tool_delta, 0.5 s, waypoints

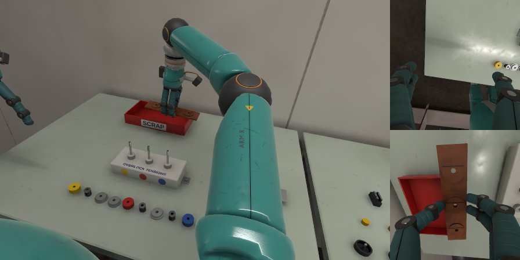R -50 353 662, -5 99 11, -27 10 -96, 34, tips 0 -26 145, 12 26 146, -12 26 146. L -451 302 481, 0 100 0, 99 0 -15, 126, tips 0 75 145, 12 -74 147, -12 -74 147. Base. Camera 482, 4 55 84, 100 -6 0

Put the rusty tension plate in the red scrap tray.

R507456554508497499485t500521492i500483495m500483495 L500500500500500500500 B500500500
